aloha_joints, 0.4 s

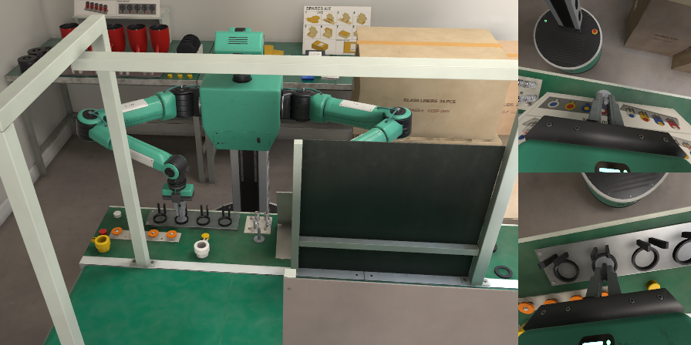R joints 98 48 -110 124 -94 75 -106, 468 -198 51, 1 0 -100, -1 100 0, 10. L joints 102 65 -104 114 -68 101 -130, 433 341 134, -42 0 -91, -1 100 0, 10. Torso joints 484. Base. Camera 1988 273 1293, -82 -9 -56, -10 100 -2
[1.782, 1.127, -1.824, 1.983, -1.191, 1.762, -2.274, 0.10, 1.715, 0.846, -1.926, 2.156, -1.642, 1.311, -1.845, 0.10, 0.484, 0.000, 0.000, 0.000]

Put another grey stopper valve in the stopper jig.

[1.763, 1.057, -1.806, 1.991, -1.170, 1.731, -2.201, 0.00, 1.713, 0.846, -1.927, 2.155, -1.642, 1.310, -1.847, 0.26, 0.484, 0.000, 0.000, 0.000]
